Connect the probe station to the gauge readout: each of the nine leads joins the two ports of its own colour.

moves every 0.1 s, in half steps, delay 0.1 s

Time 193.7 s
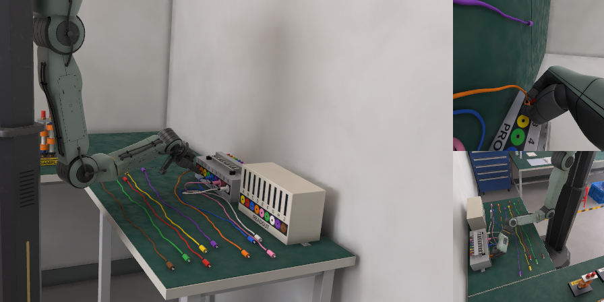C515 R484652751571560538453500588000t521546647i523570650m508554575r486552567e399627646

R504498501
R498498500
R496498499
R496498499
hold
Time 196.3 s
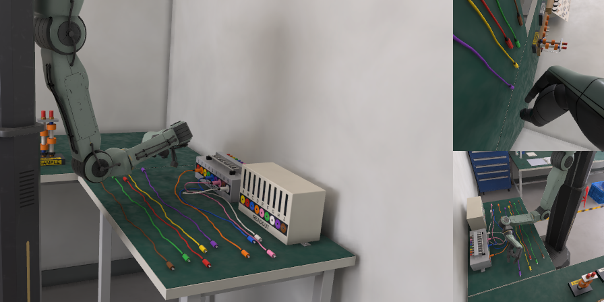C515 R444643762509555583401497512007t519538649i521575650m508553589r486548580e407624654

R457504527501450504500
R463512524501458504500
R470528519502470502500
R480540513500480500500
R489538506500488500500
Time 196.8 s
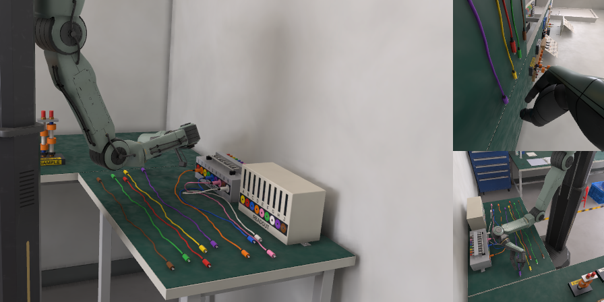C515 R432648768476553582404496474007t519538649i521575650m508553589r486548580e418618668

R496528501
R500518500498500500500
hold
hold
hold
R500514498
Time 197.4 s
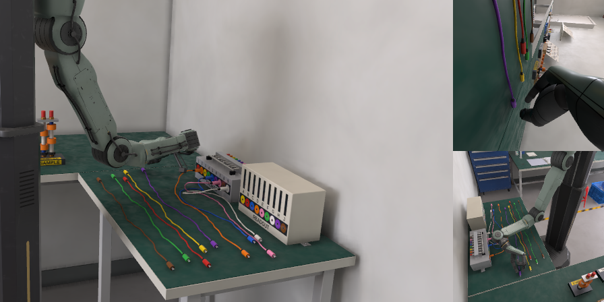C515 R431653769473553580405495471007t519538649i521575650m508553589r486548580e419617671

R501530496
R501532496500502500500
R500526498
R500520500
R500514500
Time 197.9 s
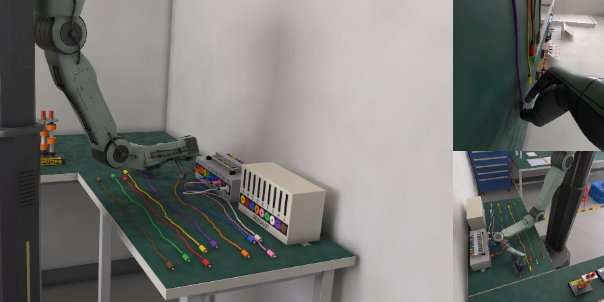C515 R431660768473553581404495471007t519538649i521575650m508553589r486548580e419617670

R500508500
hold
Rt502499500
hold
Rt502502500i500499500
Rt501505500i500496500
hold
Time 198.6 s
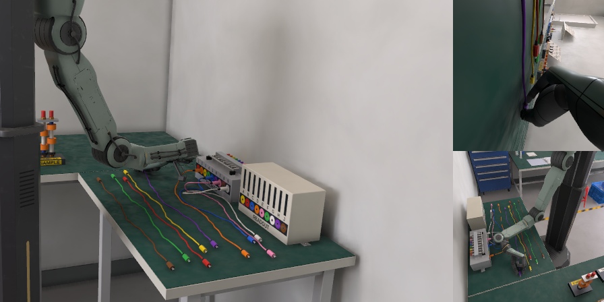C515 R432661768473553581404495471007t518538649i521575650m508553589r486548580e419617670

Rt502506500i501495500
Rt501503499
Rt502509497i502489497m500500498r500500498
Rt502515495i503483494m500500496r500500496
Rt502515495i503481493
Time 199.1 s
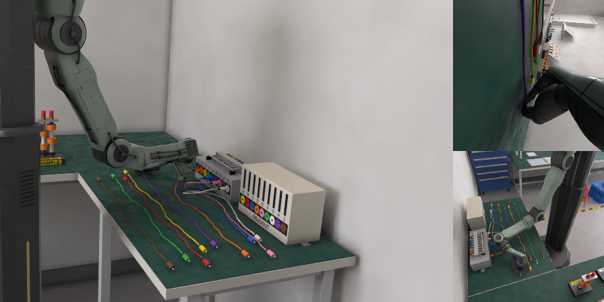C515 R431661768473553581404495471000t519545648i521573651m508553588r486548579e419617670

R500502500m500500496r500500496
R502486500m500500496r500500497
R506464499m500500496r500500497
R519448497499504496500t501509497i502488496m500500496r500501497
R536444494497506491500t501505499i501492498m500500496r500501497
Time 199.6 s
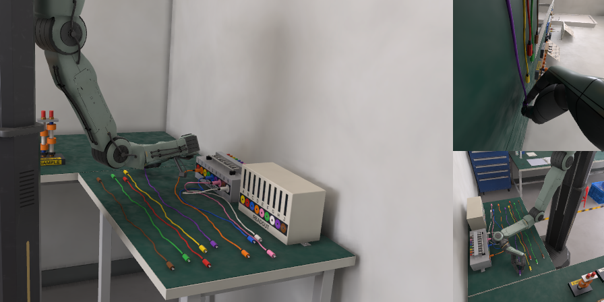C515 R433656768474553580404496472000t519545648i521571650m508553582r486548573e419617670

R561444488496510487500r500501497
R586446486495516481500m500500497r500501497
R598446484494518479500t501507498i501493498m500501497
R600446483494520479500t501509497i501491497r500501498
R598454484493520481500t501511497i501490497r500502499
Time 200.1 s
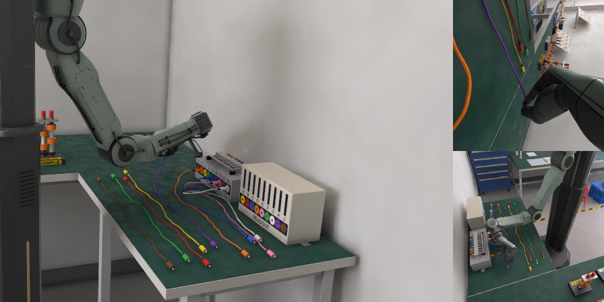C515 R454641764494560580402510485000t519544648i521571650m508554576r486550568e424615669

R593464489493518483500t501512496i502488496
R584476494492514485500t501513496i502486496
R572490496494512487500t502515495i503485495
R556500495495510491500i503484494
R539506497497506493500
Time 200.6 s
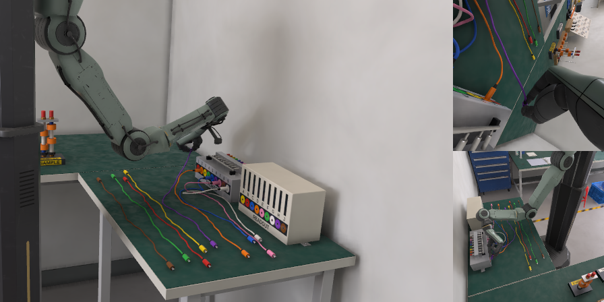C515 R478634761514564576403524497000t519545648i522570650m508554576r486552568e433610672

R527512498t502513496i502487496
R514518500t502508498i501492498
R504514501t501506498i500494498
hold
hold
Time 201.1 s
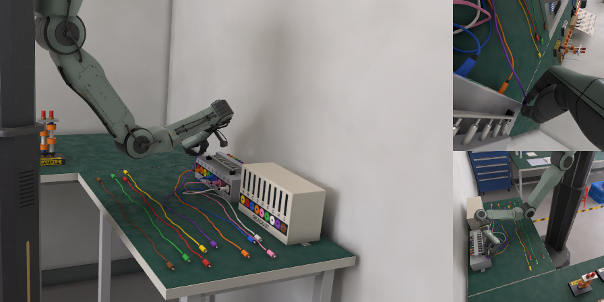C515 R484638761516564575403526499000t519544648i521571650m508554576r486552568e436608672

hold
R502506500500502500500t501505498i501494498
R504512501t501504499i501495499m500500501r500499501
R504514499t501503499i501497499m500499503r500499503
R502512498m500499504r500498503
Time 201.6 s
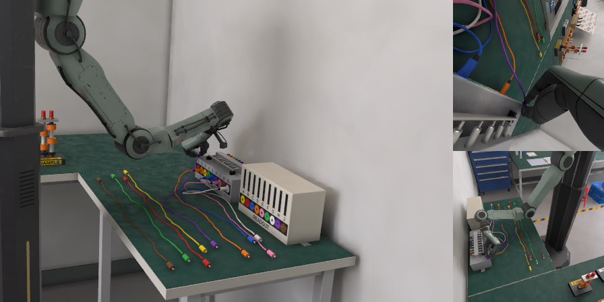C515 R484639761517564575403526500000t519544648i521571650m508554576r486551568e436609672

R502510500i500497499m500499504r500499503
R502510500498500500500r500499502
hold
hold
hold
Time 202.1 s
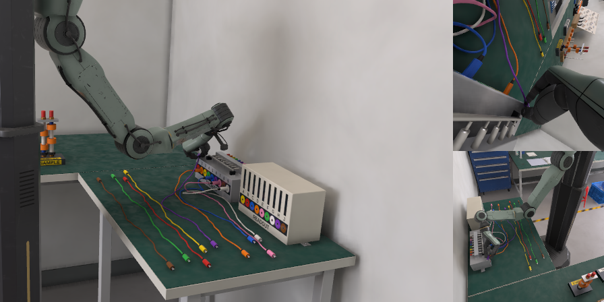C515 R485641761517565574403526500000t518543648i521571650m508553581r486550572e436608672

hold
Rt503504499m500500501r500500501
hold
Rm500500502r500500501
R496500499t503512497i501491498r500500501
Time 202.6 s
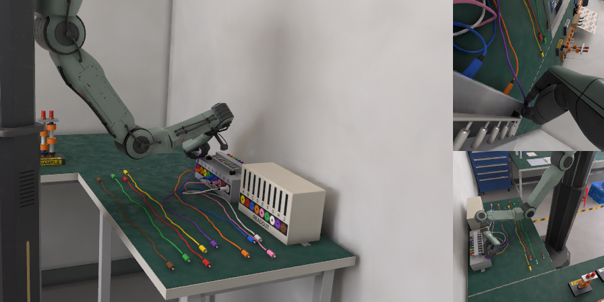C515 R485641761517565574403526500000t518542648i521571650m508552582r486550573e436608672

R494492499t504523492i503481493m499500500
R489484496t506533486i506471487m500501497r500501498
R479478490500502500500t504525490i504476490m500500496r500501497
R474482475501512504500t504517494i503483494r500501497
R477492456501526508500t503514495i502486495m500500497r500501497
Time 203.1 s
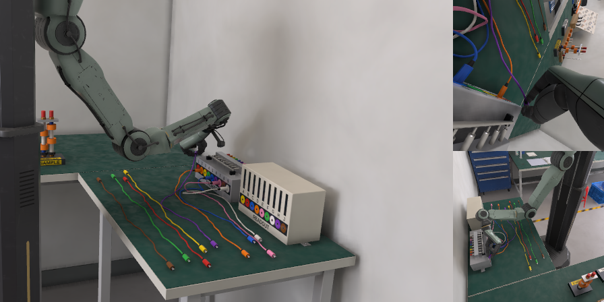C515 R481637759518565574403526502000t519545648i521570650m508553580r486551571e434610671

R486502439502538511500t504516495i503485495m500501497r500501497
R492506428504548513500t503519493i503481493
R499512425506554515500t504522491i504478491m500501498
R512516427506556513500t504525490i504475490
R522520431508558514500t505528488i505472488
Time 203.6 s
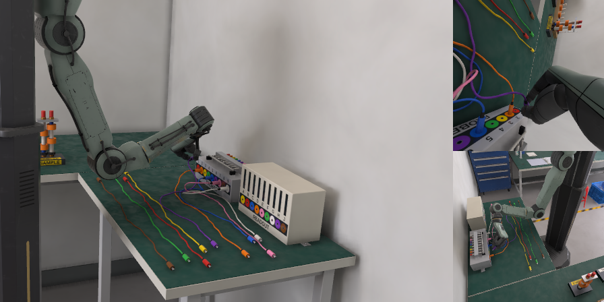C515 R480639741540566563410514542000t519545648i521570650m508554576r486552568e418621655

R526522433510556512500t506531487i506470486
R525520437510552510500
R524518443509548508500
R525526458507542505500
R530536479506532503500
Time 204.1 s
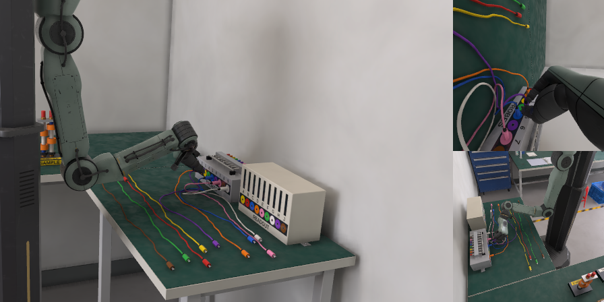C515 R488644723560567544441500581000t519545648i521570650m508554575r486552568e401627642

R529538495504522503500
R524532504504514501500
R513522504
R504508503
Rt505528488i505472488r500500499
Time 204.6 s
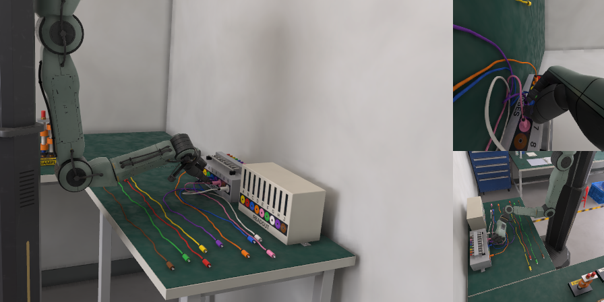C515 R494652721565567536454496589000t519545648i521570650m508554575r486552568e397628640

Rt503521492i504477491m500500499
Rt502513496i502484495r500501499
hold
hold
Rt503515495m500500501r500499500
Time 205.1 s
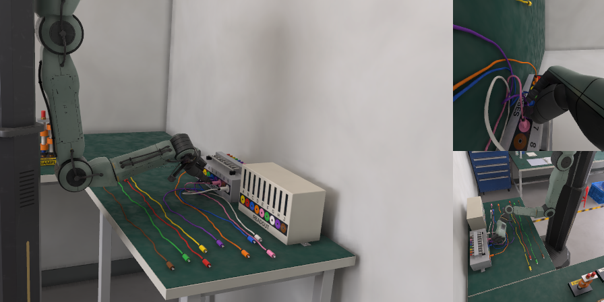C515 R494652721565567536454496589000t518544648i521570651m508554575r486553567e397628640

hold
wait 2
R502500500500504500500
R504502501500506498500
R504502503500506498500
R502502502500506500500
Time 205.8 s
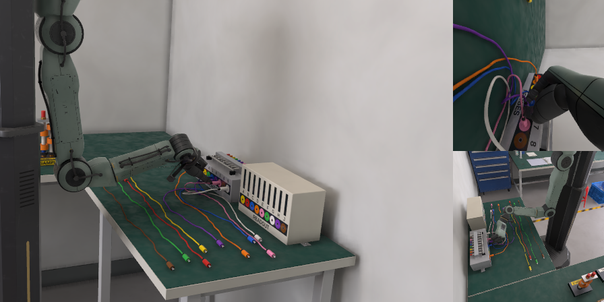C515 R494652722567566535456497590000t518544648i521570651m508554575r486552567e397628640

R504500503
R506500503
R506500503
R506500503
R508500503
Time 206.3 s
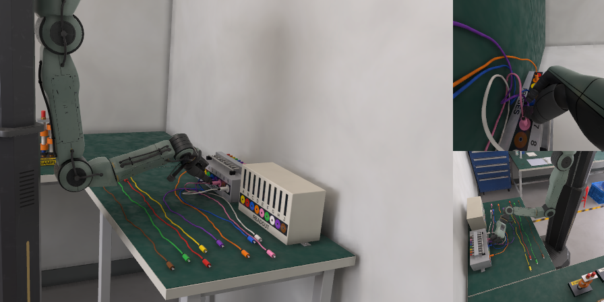C515 R495652722567566533458497591000t518544648i521570651m508554575r486552567e397628640

R510500504t503518494i503482493r500500501
Rt504521493i504479492
Rt504524491i505476490
Rt504528489i505473488
Rt504530487i503470485
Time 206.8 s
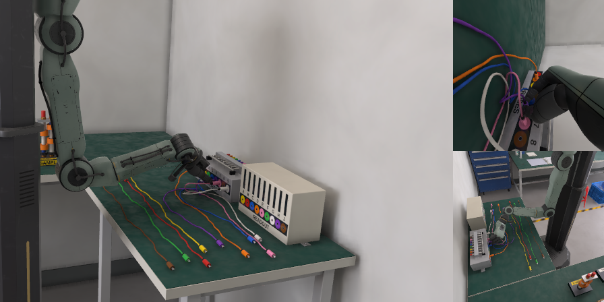C515 R496652722567566533458497591000t519545648i527569651m508554575r486552567e398627641

Rt505532485i502467483
Ri506467484
hold
R504498501
R502496500
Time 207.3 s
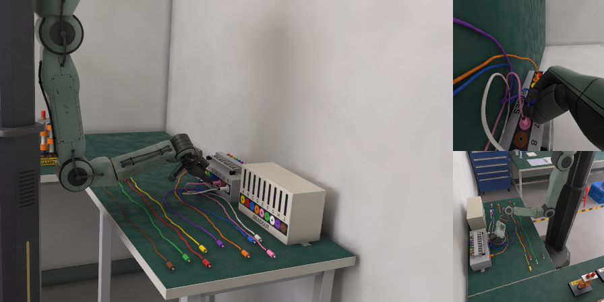C515 R496652722567567533458497591000t517545648i522569650m508554575r486552568e398627641

hold
R504498501
R510498504t508533486
R515498505
R519496505
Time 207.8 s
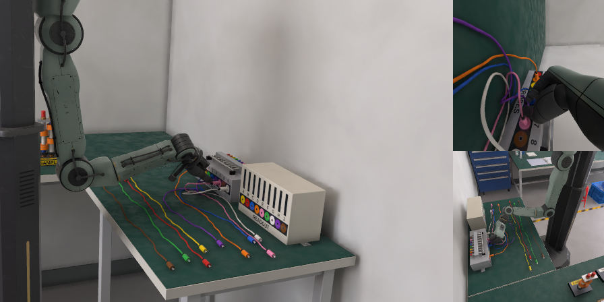C515 R496652723567567533458497591000t517545648i522569650m508554575r486552568e398627641

R521498506
R523498506
R525498506
R527498507
R529500507
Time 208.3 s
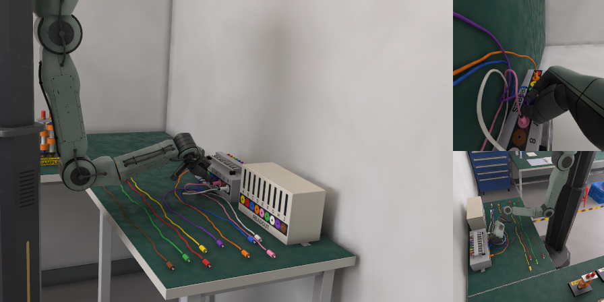C515 R498652723566567534458497590000t519545648i522569650m508554575r486552568e400627642

R529498507
R531498507
hold
hold
R525500506
R519500505
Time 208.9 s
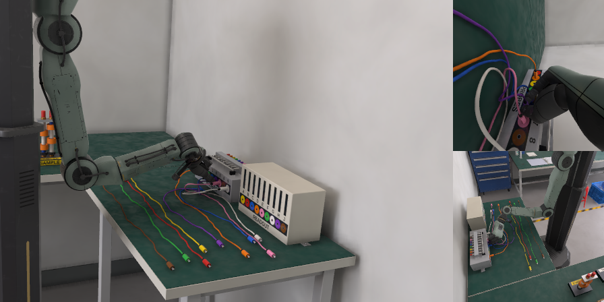C515 R498652723565568534457496590000t520545648i523569650m508554576r486552568e401627642

R514502502
R508502501
R504502501
R500502500
R498502500
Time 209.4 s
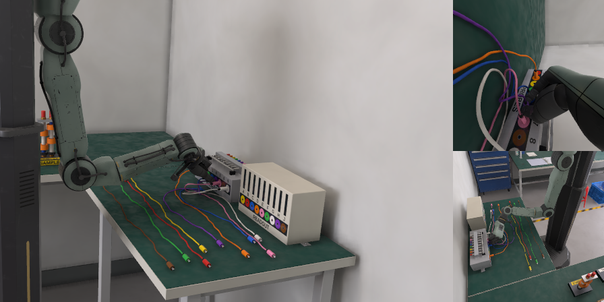C515 R498652723567567533458496591000t519545648i522569650m508554576r486552568e400627642

hold
R498500500t505527489i505473488r500500499
Rt504520493i503480493m500500499r500501498
Rt504516495i503485495r500501499
hold
Ri503484494
Rt504520493i503481492m500500501r500499501
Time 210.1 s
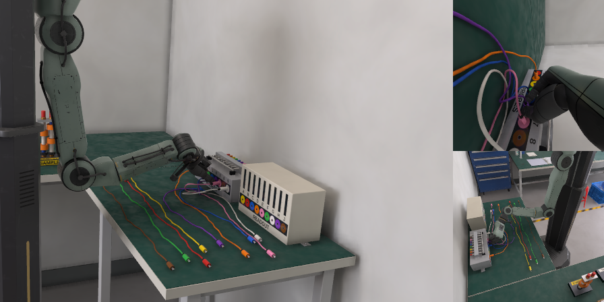C515 R498652723567566533458497591000t518544649i522570651m508554575r486552566e399627641

Rt505525491i504476490
R496502499t505528488i504473488
R494502499t506531487i503470486
Rt506533485i501467484
Rt508533485i504467484
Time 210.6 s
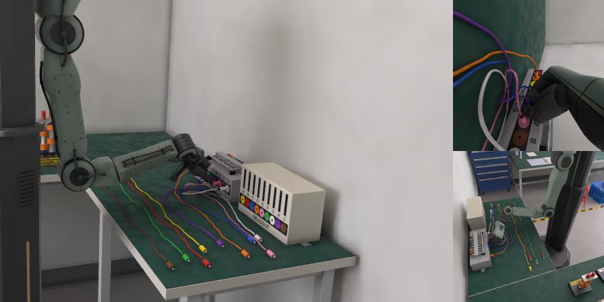C515 R497652723567566533458497591000t516545648i523569650m508554576r486551567e399627641

Rt509533485i505468484
Rt510533485
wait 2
Rt505518494i502483494
R496496499t499500500i499500500
R494492499t500499500i500501500
R489486496
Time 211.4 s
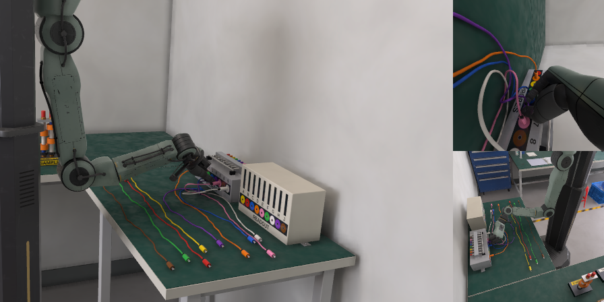C515 R497652723567566533458497591000t516544648i522570651m508554576r486551567e399627641

R477472490t501500499i501500499
R464464486500496500500i500501500
R442462496500484498500t501494500i499505500m500499503r500499503
R423464511503470496500t502494501m500499507r500497507
R412470528505454497500m500500507r500497508
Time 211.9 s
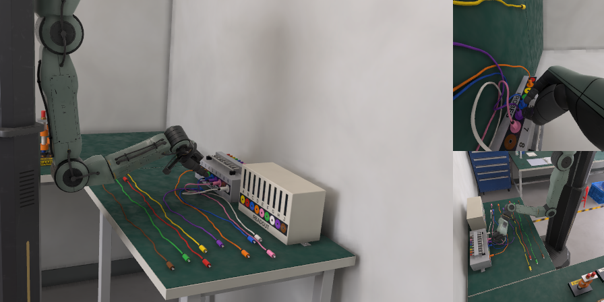C515 R488645721566566537454497588002t517542648i522572650m508554576r486551568e394628639

R408478539505446497500t502498500i499501500m500500504r500498507
R409484545505442497500m500500503r500500505
R409486547505440497500t501500500m499500503r500500504
R407492547506440499500
R407498547506440499500m500500503
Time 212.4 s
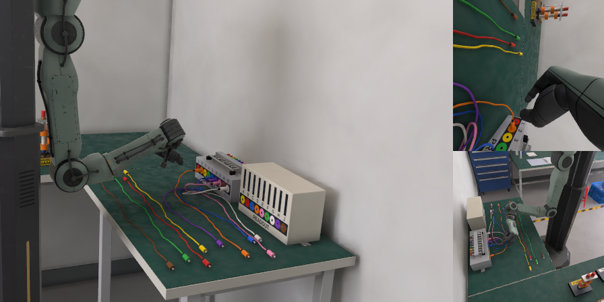C515 R462638733543561566417497556008t519537648i521575650m508553584r486548578e394628640

R409504547506440499500
R410508550506440501500m500500502
R412514550506442503500m500500502
R414518550508444503500
R421524547506448503500m500499502
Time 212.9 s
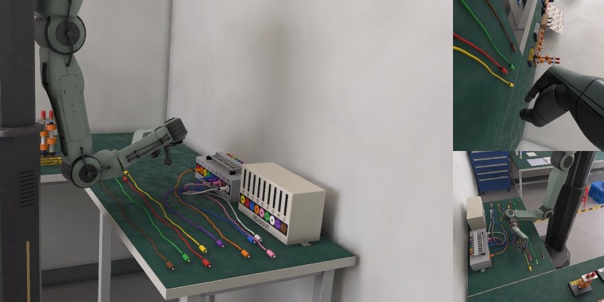C515 R435640746502557582400496505008t519537649i521575650m508553588r486548580e402626648

R430530541506454501500
R448540530504466501500
R468548519502478502500
R484542509502488502500
R493530503
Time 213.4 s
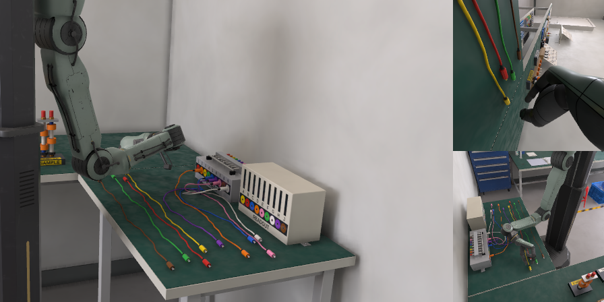C515 R418649756471553580405495468007t519538649i521575650m508552590r486548580e407624658

R498514502
hold
R500500500
hold
R502502500
R500516500
